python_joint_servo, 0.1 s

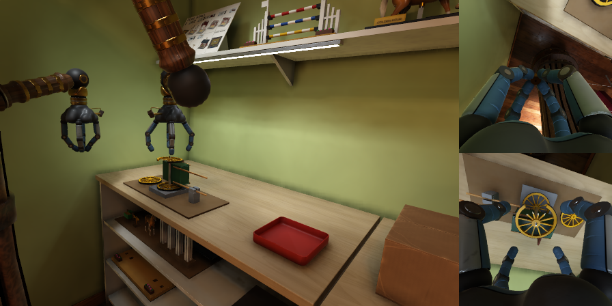R joints 37 29 -79 97 28 -102 6, 583 -60 995, 0 -1 -100, 76 65 0, 131, tips 0 -76 179, 75 0 179, 0 75 179, -75 0 179. L joints -19 -14 21 121 5 -107 140, 424 276 976, 0 0 -100, 76 -65 0, 16, tips 0 19 178, 18 1 177, 0 -17 177, -18 1 177. Torso joints 640. Base. Camera -271 -699 1185, 90 38 -19, 40 -92 5
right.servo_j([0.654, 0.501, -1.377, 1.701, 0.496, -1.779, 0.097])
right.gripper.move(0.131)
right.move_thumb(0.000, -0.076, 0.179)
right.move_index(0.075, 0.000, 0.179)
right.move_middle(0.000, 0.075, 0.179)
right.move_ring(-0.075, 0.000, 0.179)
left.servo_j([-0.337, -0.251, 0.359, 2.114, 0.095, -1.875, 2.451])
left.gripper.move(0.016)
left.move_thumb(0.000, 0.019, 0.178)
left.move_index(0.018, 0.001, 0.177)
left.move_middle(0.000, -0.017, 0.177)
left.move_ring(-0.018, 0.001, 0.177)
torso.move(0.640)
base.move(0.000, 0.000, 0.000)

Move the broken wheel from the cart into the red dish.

right.servo_j([0.651, 0.501, -1.374, 1.701, 0.503, -1.776, 0.090])
right.gripper.move(0.132)
right.move_thumb(0.000, -0.075, 0.179)
right.move_index(0.076, 0.000, 0.179)
right.move_middle(0.000, 0.076, 0.179)
right.move_ring(-0.076, 0.000, 0.179)
left.servo_j([-0.322, -0.268, 0.378, 2.123, 0.101, -1.873, 2.422])
left.gripper.move(0.001)
left.move_thumb(0.000, 0.010, 0.173)
left.move_index(0.006, 0.001, 0.171)
left.move_middle(0.001, -0.005, 0.170)
left.move_ring(-0.006, 0.001, 0.171)
base.move(0.000, 0.000, 0.001)
